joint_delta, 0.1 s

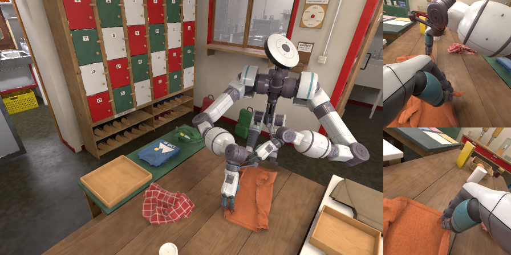R joints 95 26 -59 80 36 -75 56, 939 -79 59, 1 11 -99, 99 -14 0, 0, tips 20 47 154, 31 62 155, 6 62 154. L joints 78 41 -57 128 41 -63 80, 618 -60 108, -9 -61 -79, -99 14 1, 0, tips 21 -47 154, 31 -63 155, 7 -62 153. Torso joints 351. Base. Camera 1667 4 902, -80 -32 -51, -38 92 2

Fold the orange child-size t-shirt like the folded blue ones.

R522474469475475463490500t503519494i498489496m500496498 L460547522492533583476500t505462483i497525488m500508495 B500500500
